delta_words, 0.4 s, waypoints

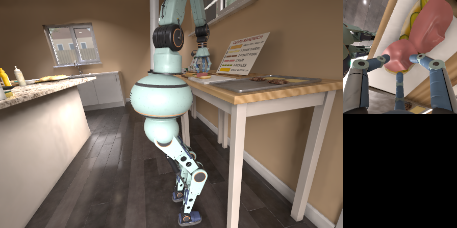R 217 79 1125, 0 100 0, 98 0 20, 50, tips 0 -33 146, 28 17 146, -29 16 147. Base. Camera 1028, -3 32 95, 100 9 0

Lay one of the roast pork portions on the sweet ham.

R up 15 tipaway 0 open 1t500500500i500500500m499501499 B500500500
